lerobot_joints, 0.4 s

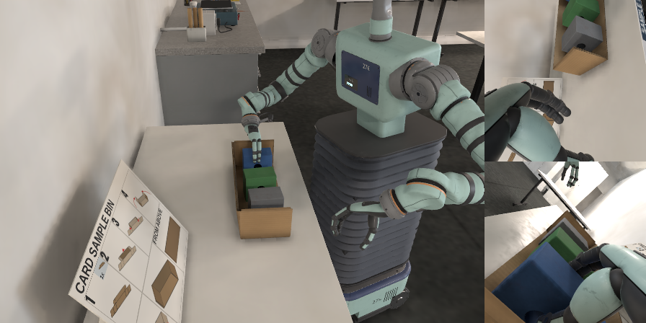R joints 24 39 -26 114 87 -65 -14, 432 -89 810, 10 29 -95, 34 89 31, 49, tips 13 8 105, 17 70 105, 4 70 106. L joints -2 65 18 106 114 -72 -50, 448 439 892, 41 11 -91, -42 90 -8, 50, tips 13 -8 104, 18 -70 105, 3 -71 105. Torso joints 213. Base. Camera 936 934 1511, -34 -77 -53, -91 41 -1
{"right_j1.pos": 24.2, "right_j2.pos": 39.4, "right_j3.pos": -26.3, "right_j4.pos": 113.8, "right_j5.pos": 87.0, "right_j6.pos": -64.8, "right_j7.pos": -13.6, "right_grip.pos": 61, "right_thumb_x.pos": 12.9, "right_thumb_y.pos": 8.2, "right_thumb_z.pos": 104.9, "right_index_x.pos": 17.3, "right_index_y.pos": 70.3, "right_index_z.pos": 105.4, "right_middle_x.pos": 3.6, "right_middle_y.pos": 70.1, "right_middle_z.pos": 105.6, "left_j1.pos": -1.8, "left_j2.pos": 65.1, "left_j3.pos": 17.9, "left_j4.pos": 105.8, "left_j5.pos": 113.6, "left_j6.pos": -71.8, "left_j7.pos": -49.9, "left_grip.pos": 63, "left_thumb_x.pos": 12.9, "left_thumb_y.pos": -7.6, "left_thumb_z.pos": 104.3, "left_index_x.pos": 17.8, "left_index_y.pos": -70.4, "left_index_z.pos": 105.1, "left_middle_x.pos": 3.4, "left_middle_y.pos": -70.7, "left_middle_z.pos": 104.9, "t1.pos": 212.7, "forward.pos": 0.0, "left.pos": 0.0, "turn_left.pos": 0.0}

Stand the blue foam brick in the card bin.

{"right_j1.pos": 23.6, "right_j2.pos": 38.9, "right_j3.pos": -26.6, "right_j4.pos": 112.7, "right_j5.pos": 86.5, "right_j6.pos": -63.9, "right_j7.pos": -15.2, "right_grip.pos": 64, "right_thumb_x.pos": 12.9, "right_thumb_y.pos": 6.6, "right_thumb_z.pos": 104.9, "right_index_x.pos": 17.3, "right_index_y.pos": 71.8, "right_index_z.pos": 105.4, "right_middle_x.pos": 3.6, "right_middle_y.pos": 71.6, "right_middle_z.pos": 105.6, "left_j1.pos": -1.7, "left_j2.pos": 65.1, "left_j3.pos": 17.9, "left_j4.pos": 105.8, "left_j5.pos": 113.6, "left_j6.pos": -71.8, "left_j7.pos": -49.9, "left_grip.pos": 62, "left_thumb_x.pos": 13.1, "left_thumb_y.pos": -8.2, "left_thumb_z.pos": 104.2, "left_index_x.pos": 17.7, "left_index_y.pos": -70.5, "left_index_z.pos": 105.1, "left_middle_x.pos": 3.4, "left_middle_y.pos": -70.8, "left_middle_z.pos": 104.9, "t1.pos": 212.7, "forward.pos": 0.0, "left.pos": 0.0, "turn_left.pos": 0.0}
